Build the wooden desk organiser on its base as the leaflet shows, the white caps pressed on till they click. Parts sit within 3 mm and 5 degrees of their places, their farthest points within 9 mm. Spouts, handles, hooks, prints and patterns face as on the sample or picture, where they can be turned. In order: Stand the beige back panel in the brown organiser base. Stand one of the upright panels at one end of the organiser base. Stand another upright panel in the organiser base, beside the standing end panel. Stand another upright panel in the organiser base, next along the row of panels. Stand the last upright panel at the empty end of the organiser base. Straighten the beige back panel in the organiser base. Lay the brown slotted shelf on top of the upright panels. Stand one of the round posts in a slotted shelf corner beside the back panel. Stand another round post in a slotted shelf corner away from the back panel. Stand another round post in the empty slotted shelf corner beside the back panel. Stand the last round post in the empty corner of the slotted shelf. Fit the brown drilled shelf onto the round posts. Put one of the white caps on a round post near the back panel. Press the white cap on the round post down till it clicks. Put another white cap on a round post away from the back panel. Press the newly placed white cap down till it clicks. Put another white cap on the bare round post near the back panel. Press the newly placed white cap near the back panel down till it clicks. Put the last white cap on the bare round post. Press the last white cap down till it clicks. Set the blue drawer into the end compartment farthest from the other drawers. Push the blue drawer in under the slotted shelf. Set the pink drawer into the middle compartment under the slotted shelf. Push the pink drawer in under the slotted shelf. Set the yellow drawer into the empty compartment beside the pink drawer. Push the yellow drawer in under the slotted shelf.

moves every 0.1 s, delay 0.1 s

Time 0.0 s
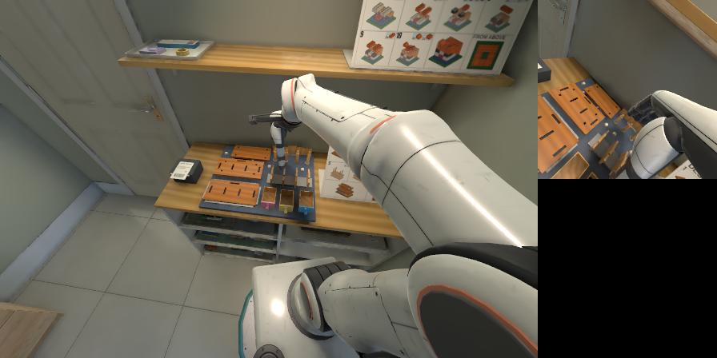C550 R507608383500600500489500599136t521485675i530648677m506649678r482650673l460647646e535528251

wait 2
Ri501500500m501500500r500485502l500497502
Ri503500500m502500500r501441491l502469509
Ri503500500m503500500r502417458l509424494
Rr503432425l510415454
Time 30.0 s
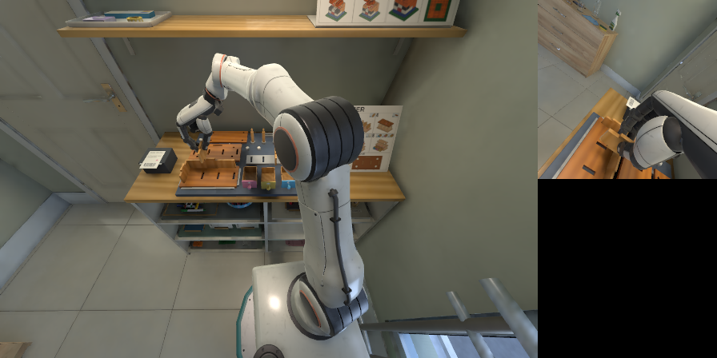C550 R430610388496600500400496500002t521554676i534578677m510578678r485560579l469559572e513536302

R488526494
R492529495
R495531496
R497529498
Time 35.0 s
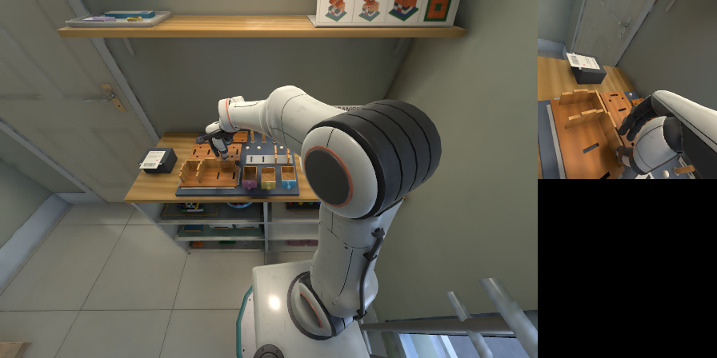C550 R449627396497600503446495584019t521547676i534587678m509587678r486557594l470555584e522529284

R521499506501522498500
R523499507500523498500
R524499507500524499500
R526498508501528499500
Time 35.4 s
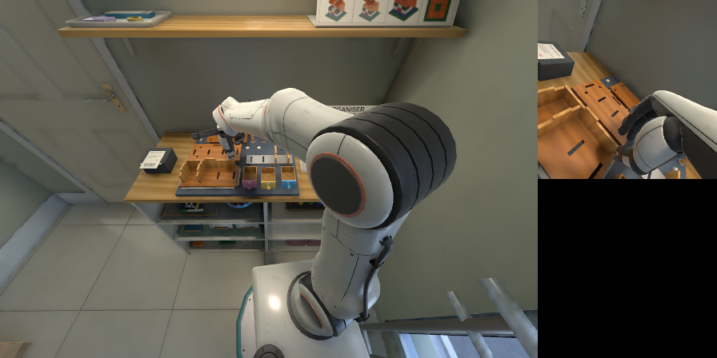C550 R458627399498600504476496597019t521547676i534587678m509587678r486557594l470555584e523528282

R529498509501531498500
R531499510501532498500
R531499511500533498500
R531499511500533498500
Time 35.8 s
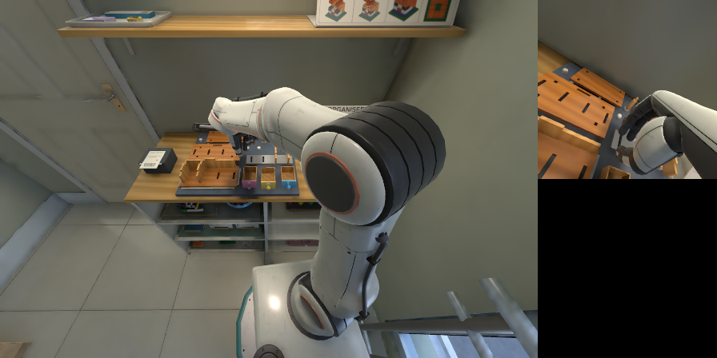C550 R470626402499600505521495598019t521547676i534587678m509587678r486557594l470555584e521529284

R531499510500533498500
R531499509500533498500
R531499510500533498500
R531500510499533498500
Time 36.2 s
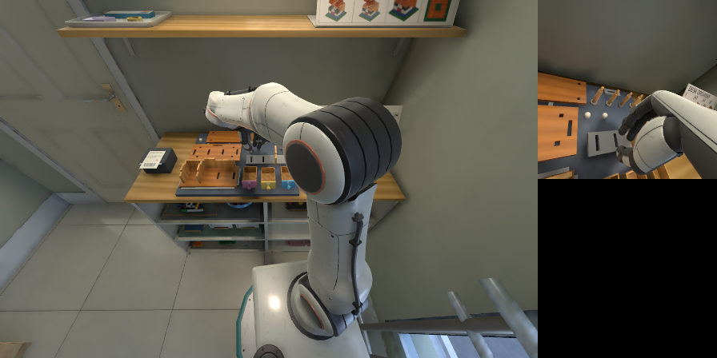C550 R483626407502600504565495576019t521547676i534587678m509587678r486557594l470555584e516532292

R531500510499532499500
R531500510499533499500
R531500510499532499500
R527501509499529499500
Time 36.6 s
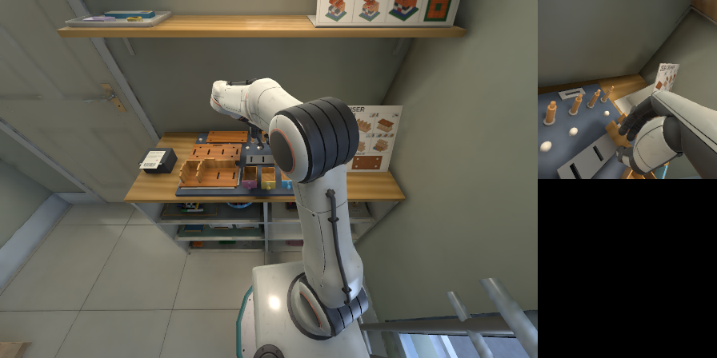C550 R497625411504600502594496535019t521547676i534587678m509587678r486557594l470555584e512538304

R523503507499524499500
R514508503499514499500
R507510501500506499500
R502506499
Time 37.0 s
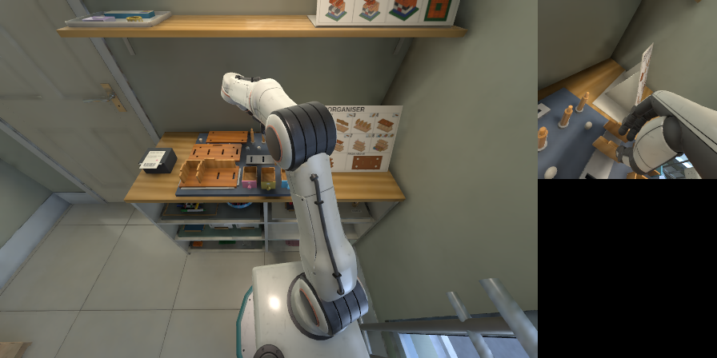C550 R506627414504600500600496501019t521547676i534587678m509587678r486557594l470555584e511545315

hold
hold
R501501499
R501506499
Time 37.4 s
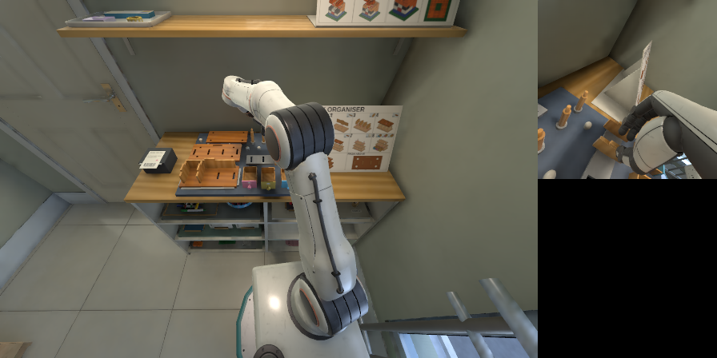C550 R507629414505600500600495500019t521547676i534587678m509587678r486557594l470555584e510545316

R501512499
R501516500
R501517500
R501516499
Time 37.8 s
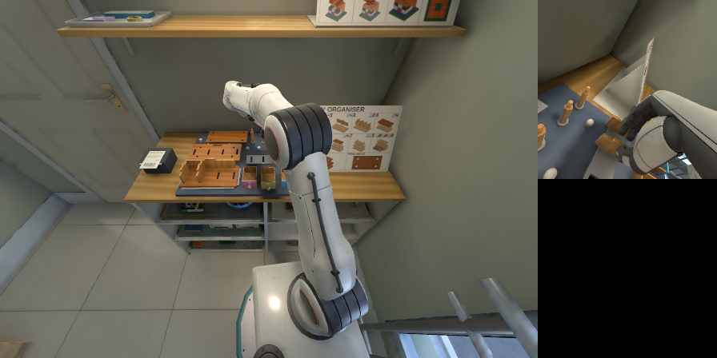C550 R507634414505600500600495500019t521547676i534587678m509587678r486557594l470555584e510546317

R501513498t500501500i500498500m500497500
R500507499t500503500i500496500m500495500
hold
Rt500503500i500496500m500495500
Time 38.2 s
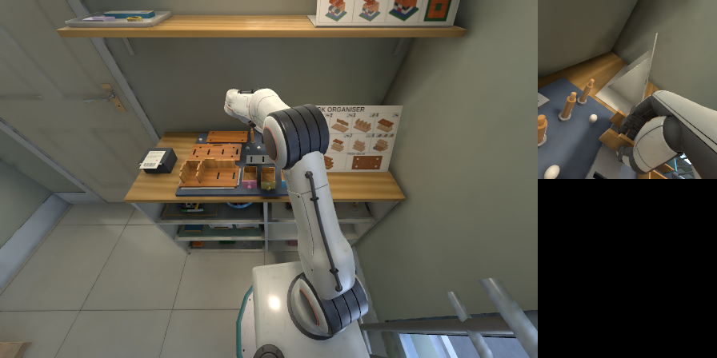C550 R507640414505600500600495500016t521548676i534585678m509585678r486557594l470555584e509547318

Rt500503500i500496500m500495500
Ri500496500m500495500
Rt500503500i500496500m500495500
Rt500499500i500496500m500499500
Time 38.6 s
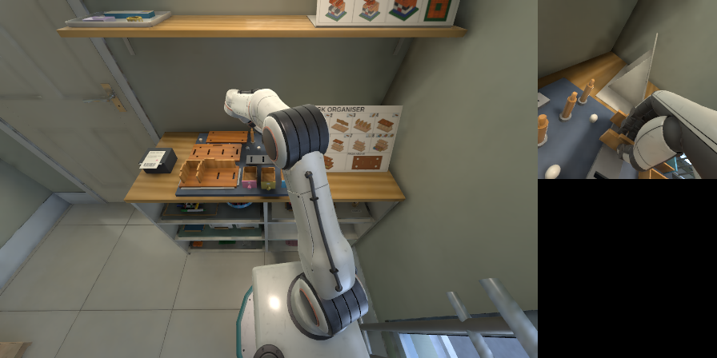C550 R507640414505600500600495500007t521551676i534580678m509579678r486557594l470555584e509547318

Ri500496500
Rt500501500i499500500m499498499
Rt501513496i498497498m499493497r500500498l500500498
Rt502524492i498492496m499488495r500500496l501500496
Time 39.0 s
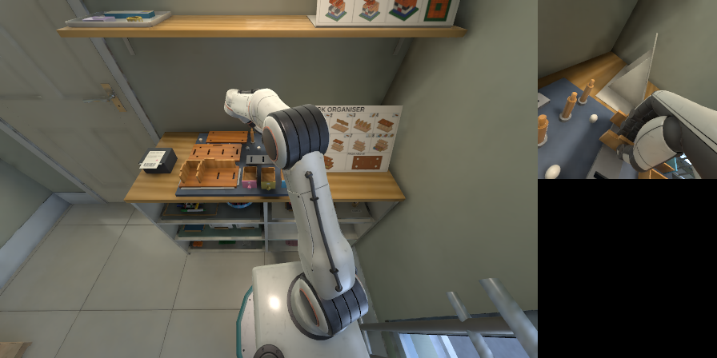C550 R507640414505600500600495500006t521550677i534577678m509577678r486557594l470555584e509547318

R501498499t503530489i497487495m499486493r500500496l501501496
R501491499m499486493r500500496l501501496
R499483498r500500496l501501496
R490480494r500501496
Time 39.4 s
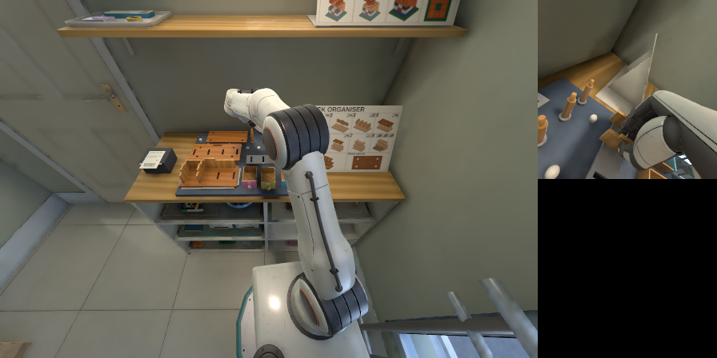C550 R507638414505600500600495500002t521553676i533577678m509576678r486557589l470556580e510547318

R478481489r500501496l500501497
R464482482r500501496l500501497
R453483478
R449484476t503527489r499501496l500501497
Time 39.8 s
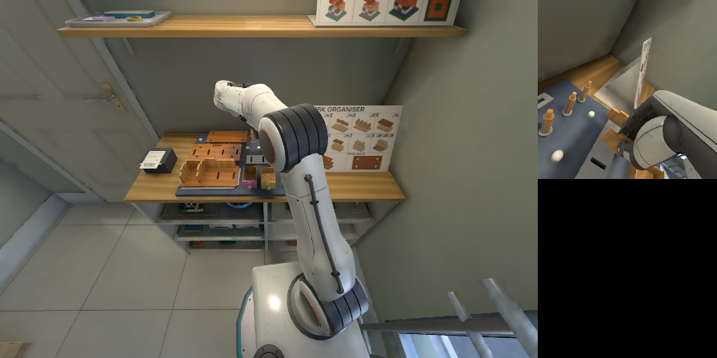C550 R497630410505600500600495500002t521554676i533577678m510576678r486558584l470558575e507545314

R449485475
R448484475
R449484475r500502499l500501499
R450485476
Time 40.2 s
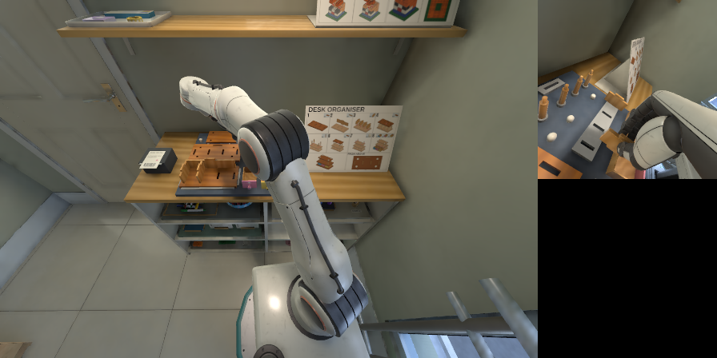C550 R474623400506600501600494500002t522554676i533578678m510576678r486558581l469559573e498547311

R449485476
R452489477t502526490r499502499
R458496480
R468509485
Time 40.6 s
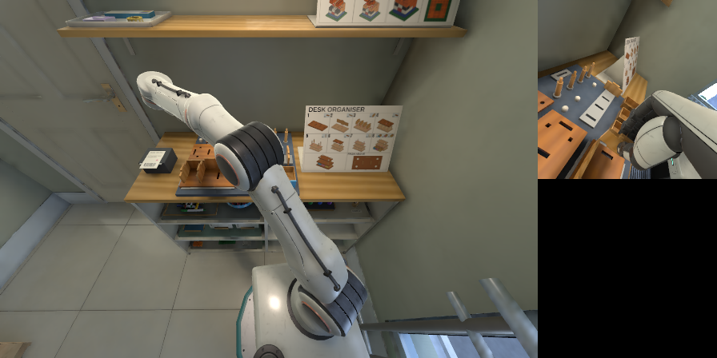C550 R452617390506600501600494500002t522554676i533578678m510576678r486560580l469560572e488553310

R480522490
R489530494
R495531496
R499525498
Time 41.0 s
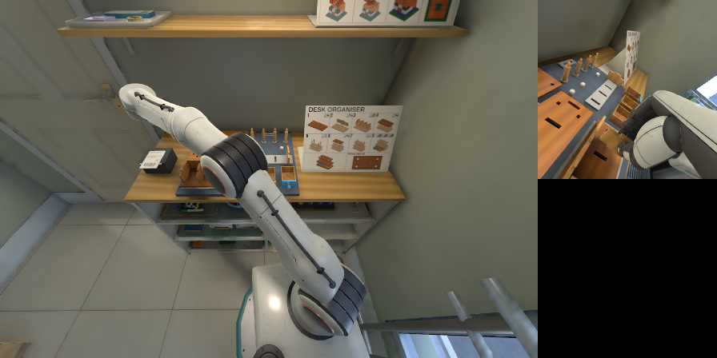C550 R441625385506600500600494500002t521554676i533578678m510576678r485561579l469560572e481558311

R500518499
R501509499i498487495m498485492
hold
hold
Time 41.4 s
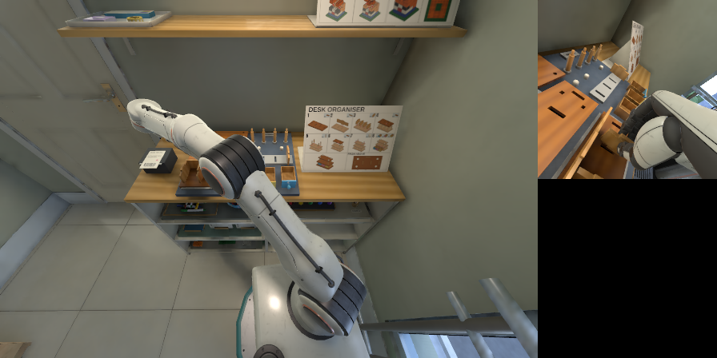C550 R440634385506600500600494500002t521554676i533577678m510576678r485561579l469560572e481559311

R501499500
hold
R502501504500498501500
R503503507500497501500
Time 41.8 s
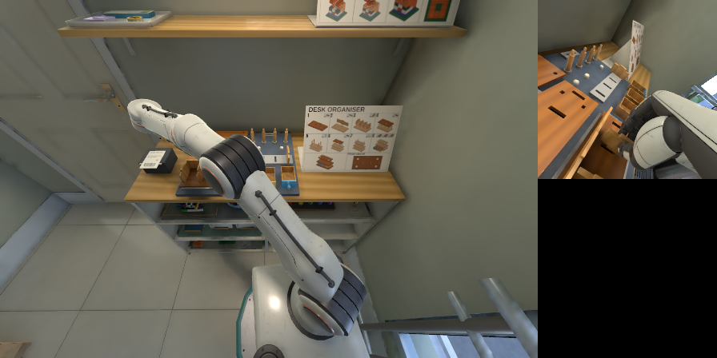C550 R440634385505600500600495500002t521554676i533577678m509576678r485561579l469560572e481559311

R503506506499498501500
R501508503500498501500
R501510501
R501510499
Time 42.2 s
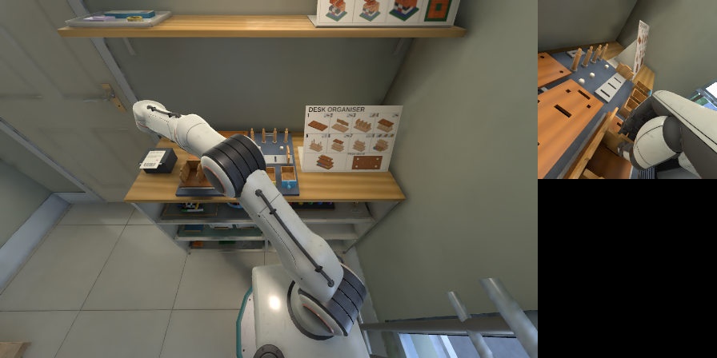C550 R441637387504600499600496504002t521554676i533577678m509576678r485561579l469560572e481559312

R501513499
R501515499
R501512499t503527489m499486493
hold
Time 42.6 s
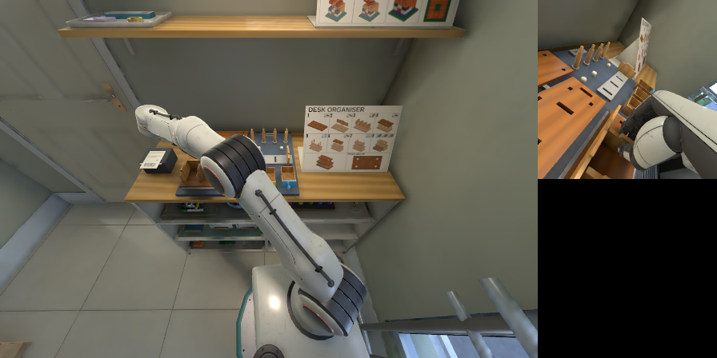C550 R440640388503600501600497504001t521554676i533577678m509576677r485561579l469560572e481560313

hold
hold
R501505500
R501501500t502521493i498490496m498490496
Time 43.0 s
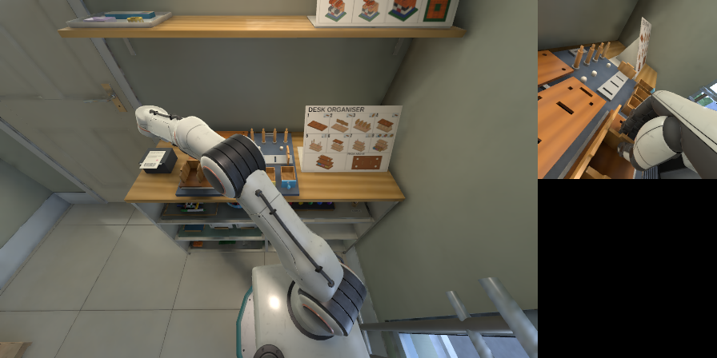C550 R440640388503600501600497504002t521554676i533577678m510576677r485561579l469560572e481559312

R501501500t501507498i499497499m499496499
Rt500499500i500501500m500500499
Ri500501500m501501500
Rt500499500i500502500m500502500
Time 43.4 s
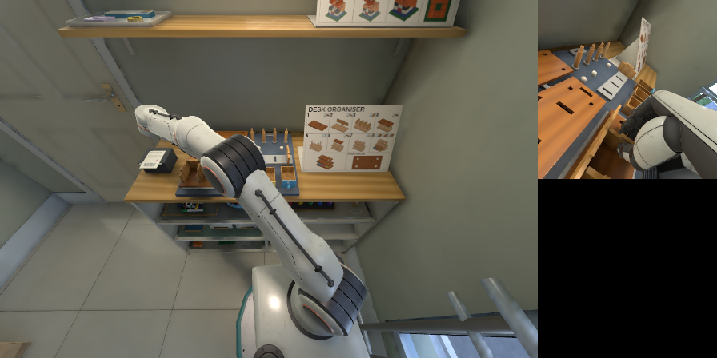C550 R441640388504600500600496504005t521552676i533579678m510577677r485561579l469560572e481560312

Rt500498500i500502500m500502500
Rt500497500i500503500m500503500
hold
Ri500503500m500505500r500499502l500499502
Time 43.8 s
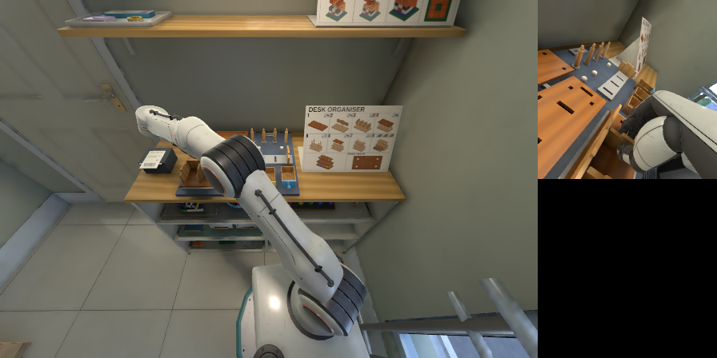C550 R441640387504600500600496504010t521549676i533581678m510580678r485561579l469560572e481560312

Rt501500500m499504500r501497509l500497508
R501497499t500498500i500504500m499505500r501498506l500498505
R501490499r501496506l501498507
R502482499r500497505l502499505
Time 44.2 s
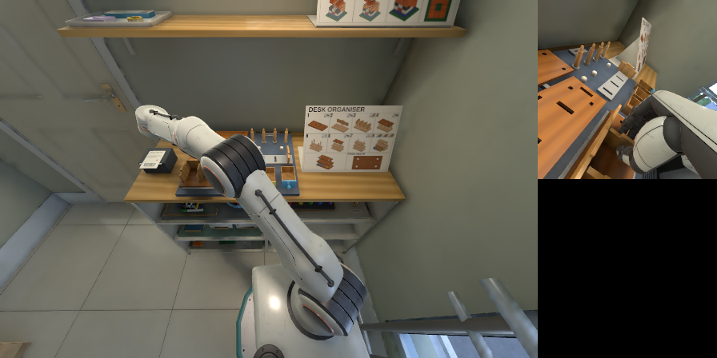C550 R441640387504600500600496504016t521548676i533585678m510586678r486558586l468557578e481560312

R503473500l501499505
R507469501
R521474506500501499500t500499501i500501500r500501502l500500502
R537482511
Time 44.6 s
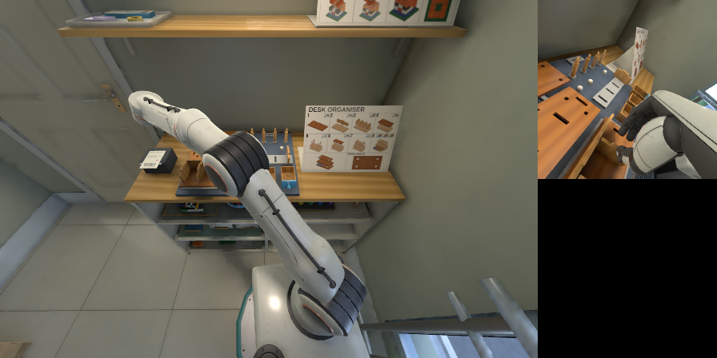C550 R443628388504600500600496504019t521546676i533586678m509587678r486556591l469556583e483557311

R549491516r500501502
R555496518500501499500
R556499518500501498500
R556500518500501498500
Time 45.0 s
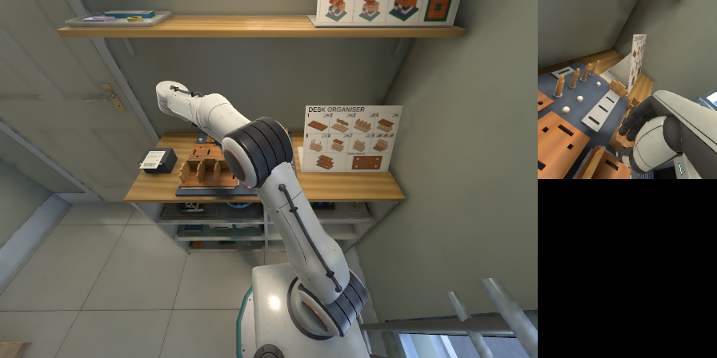C550 R464625395505600500600495503020t521546677i533587678m509587678r486557593l469556585e493550311

R556500518500501497500
R556500518
R556500518501501498500
R557500518501501498500
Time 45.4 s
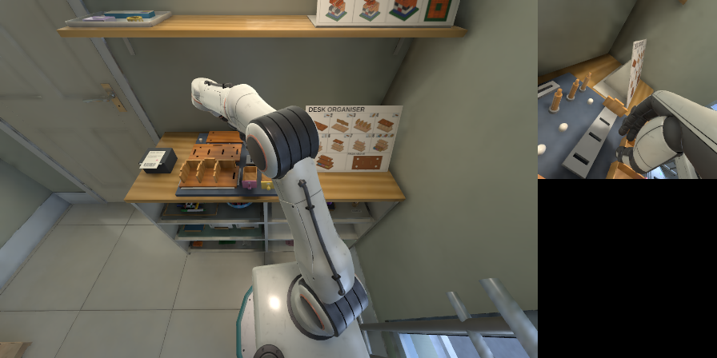C550 R488625403507600499600493502020t521546677i533587678m509587678r486557593l469556585e503545311

R557500518
R555501518500501498500
R549502516501501497500
R541503513
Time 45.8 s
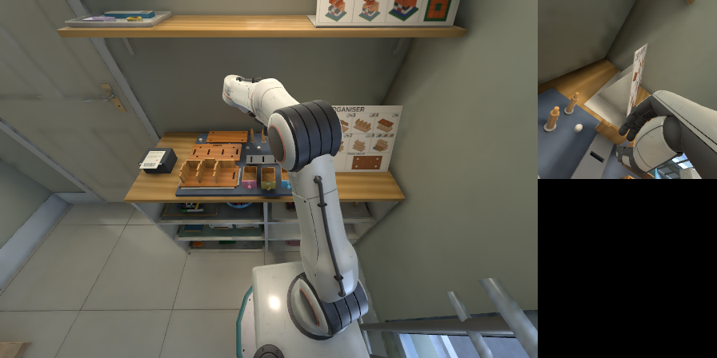C550 R512626411509600499600491501020t521546677i533587678m509587678r486557593l469556585e512542313

R525506507
R511509503
R502507500
hold
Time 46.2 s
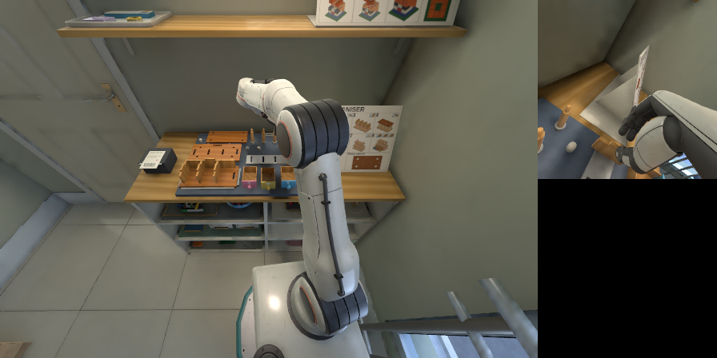C550 R522629414510600500600490500020t521546677i533587678m509587678r486557593l469556585e515543314

R500499499
hold
R500500500
R500505499
R501511499
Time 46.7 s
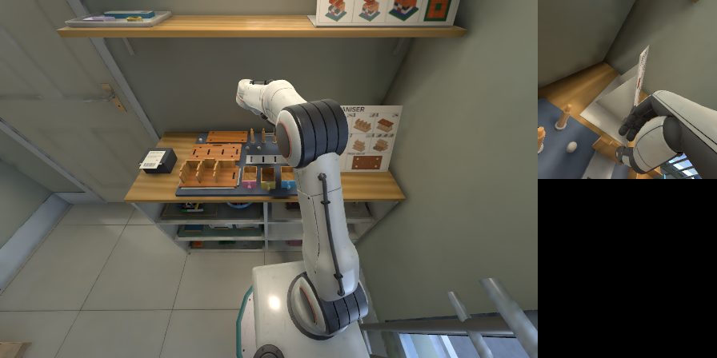C550 R522629414510599500599490500020t521546677i533587678m509587678r486557593l469556585e515543314

R501516499
R501517500
R501515499
R501511499t500504500i500498500m499498500
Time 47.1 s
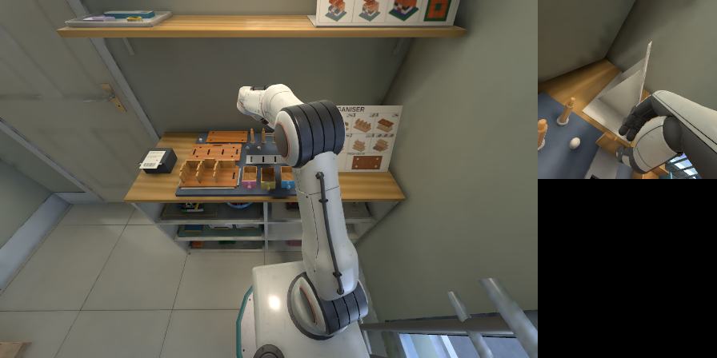C550 R522636414510599500599490500020t521546677i533587678m509587678r486557593l469556585e514544316

R500506499t500506500i500495500m499495500
Rt500506500
Rt500506500i500495500m500495500
R501499499t500505500i500495500m500496500
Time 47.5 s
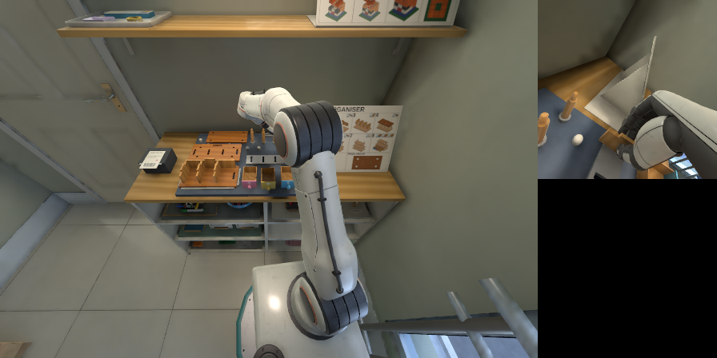C550 R521639414510599500599490500011t521551677i533583678m509583678r486557593l469556585e514545317

Rt500505500i500495500m500495500
Rt500502499i500499500m500499500
Rt501513496i499495498m500496498r500501498l501500498
Rt502524491i498490496m500491495r500500496l501500496
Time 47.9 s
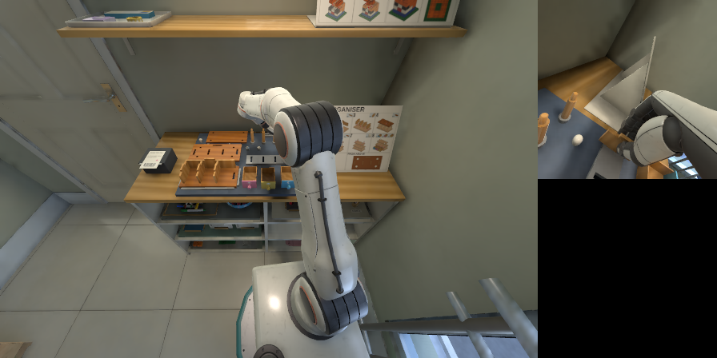C550 R521639414510599500599490500005t521553678i534580679m509580678r486557593l469556585e514545317

Rt503531487i497486494m499487493r500500496
R501498499m499487493r500500496l501501496
R501491499i497485494m499486493r500500496l501501496
R500482499r500500496
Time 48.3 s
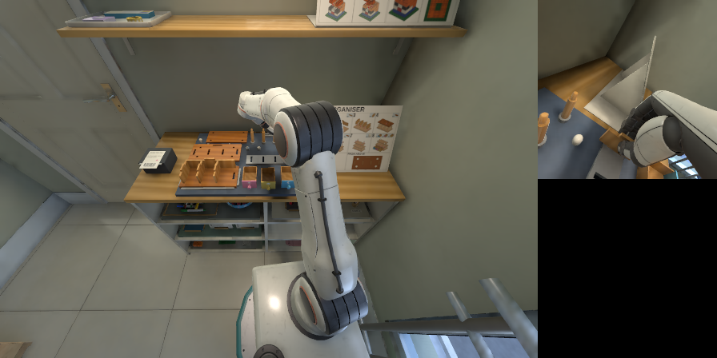C550 R521639414510599500599490500002t521556676i533580678m509579678r486557589l470556580e514545317

R496470497r499501496l500501497
R490461494r499501496l500501497
R481460490
R472465486t504529488r500501497l500501497
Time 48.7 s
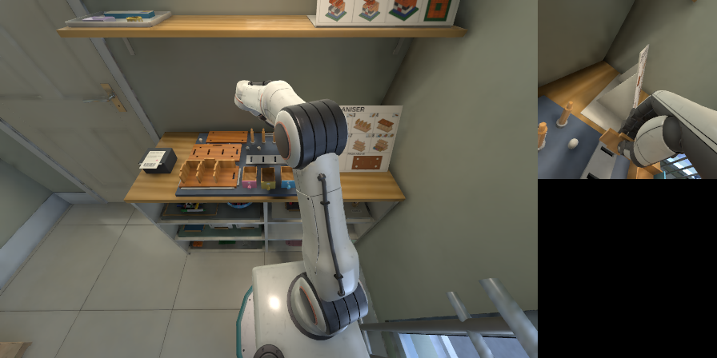C550 R519628413510599500599490500002t521556676i533579678m510579678r486557584l470558576e514542313

R463471481
R456476478
R451481476r499502499l500501499
R449487475
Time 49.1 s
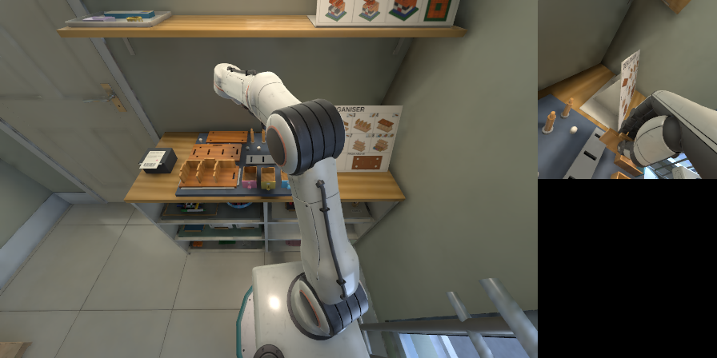C550 R504614406510599501599490500002t521556676i533579678m510579678r486558581l469559573e510540309

R448492474
R448496474r500502499
R449503474
R453510476
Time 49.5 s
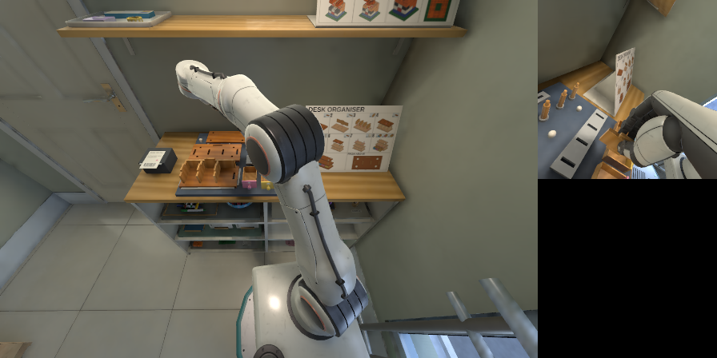C550 R481610396511599501599489500002t521556676i533579678m510579678r486560580l469560573e502542307

R462515480
R472519485
R481523489
R485526492
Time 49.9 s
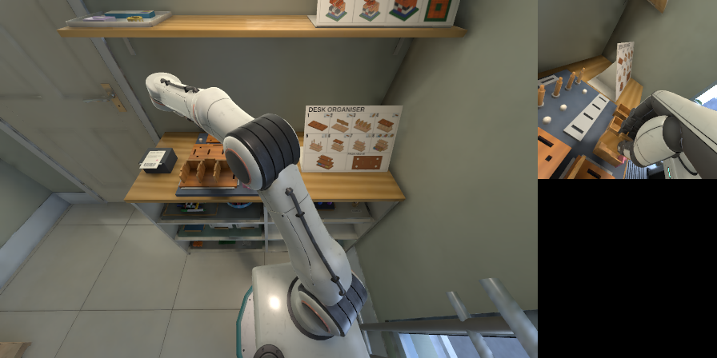C550 R464616387511599501599489500002t521556676i533579678m510579678r486561579l469560572e494546307

R490529494
R494529496
R498524497
R500518498
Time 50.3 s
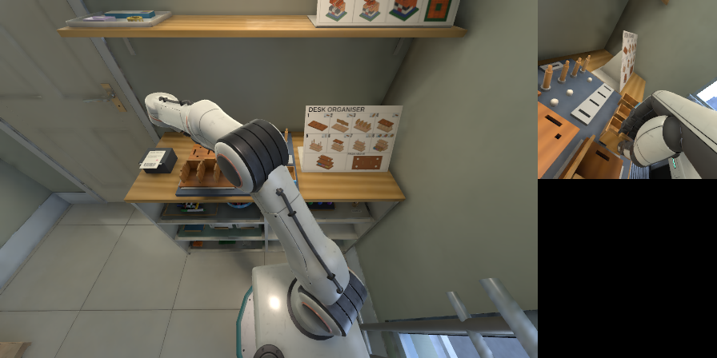C550 R459629385511599500599489500002t521556676i533579678m510579678r486561579l469560572e490549308

R501508499
R501502499
hold
hold
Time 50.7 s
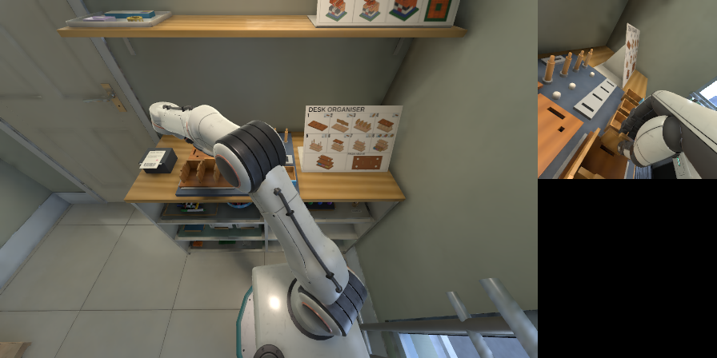C550 R458634385510599500599490500002t521556676i533579678m510579678r486561579l469560572e490550308

R501501503
R500504506499500501500
R500508505
R501509502
R501509500
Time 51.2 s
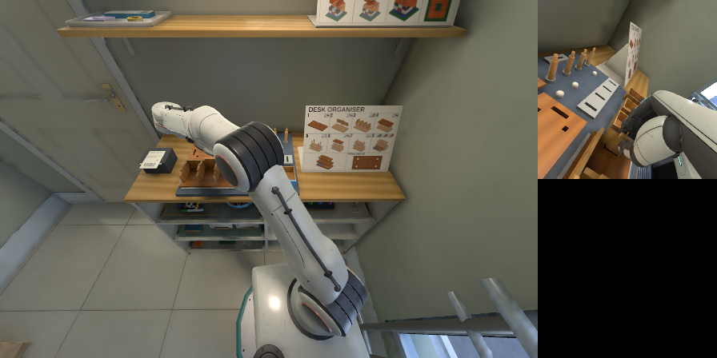C550 R458636387510600499600490500002t521556676i533579678m510579678r486561579l469560572e489551310

R501512499
R501516499
R502518498
R502513497
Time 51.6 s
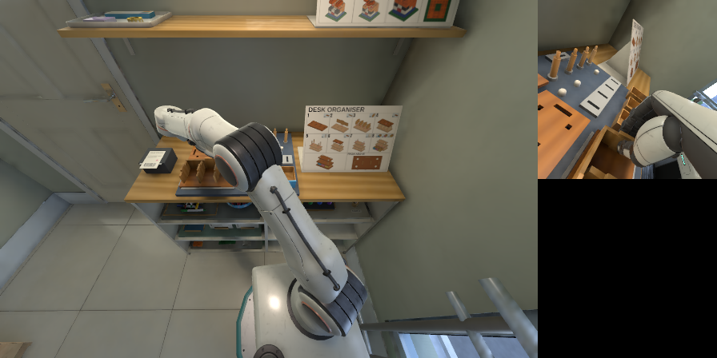C550 R458639388510600500600490500001t522557676i533580678m510579677r486561579l469560572e488552311

hold
hold
R502509498
R502504498499501500500
R502500498
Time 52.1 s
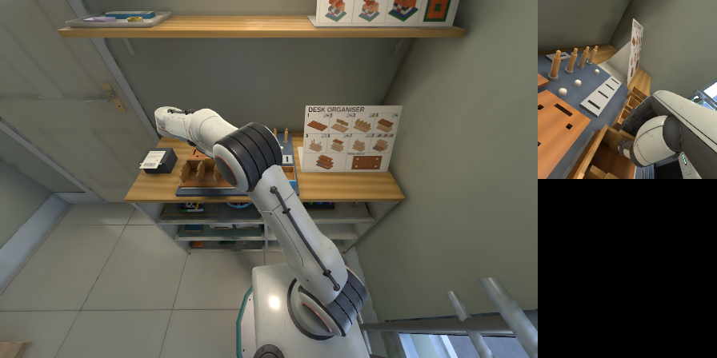C550 R458639388509600500600491500001t522557676i533580678m510579677r486561579l469560572e488552311

R502495497501500500500
R501493494505501500500
R501492491509502500500
R501492490509501500500
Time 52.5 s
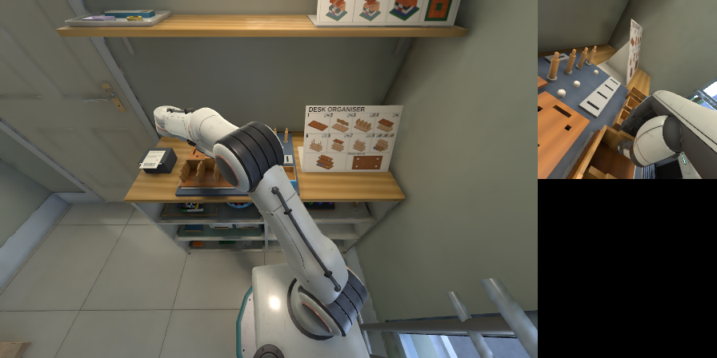C550 R458638387509600503600491499002t522557676i533580678m510580678r486561579l469560572e489551309

R501493491506500500500
R501495494
hold
R501498498500501500500
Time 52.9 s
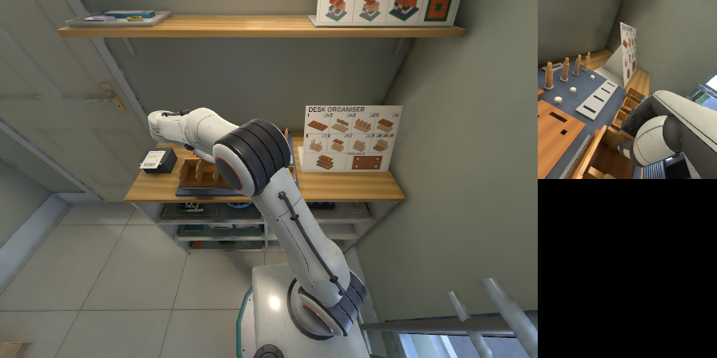C550 R458636385509599512600491497002t523557676i533580678m510580678r486561579l469560572e491547304

hold
hold
R501500498
R501501498
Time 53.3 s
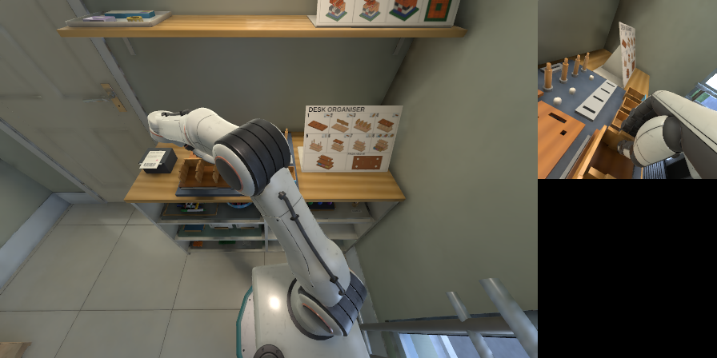C550 R458636384509599513600491497002t523557676i533580678m510580678r486561579l469560572e491547304

R501502497
R501503496
R501503496
R501502498
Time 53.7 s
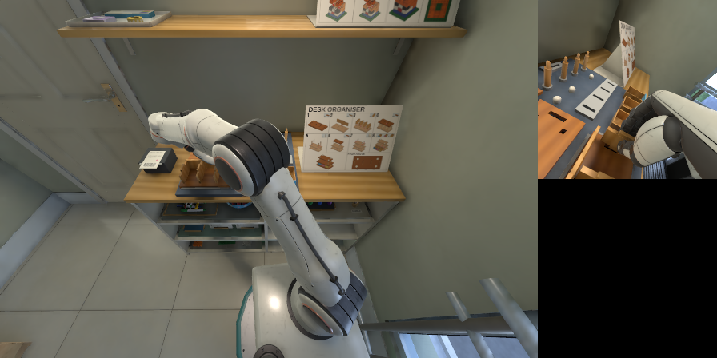C550 R458638384509599513600491497002t522557676i533580678m510580678r486561579l469560572e491547304

hold
hold
hold
R501498501501498500500
R501496503502497500500
